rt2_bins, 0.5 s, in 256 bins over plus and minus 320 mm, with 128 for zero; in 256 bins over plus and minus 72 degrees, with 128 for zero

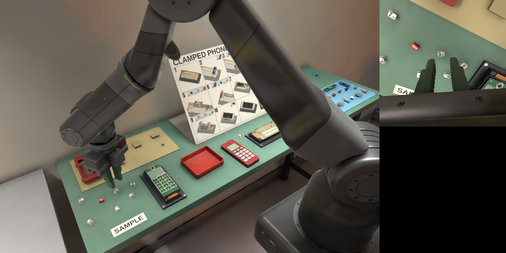R 471 364 51, 0 -1 -100, 52 -85 0, 21. Base. Camera -87 442 594, 70 -41 -58, -53 -85 -4

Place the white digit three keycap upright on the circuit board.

0 129 129 123 128 128 131 205 128 128 128
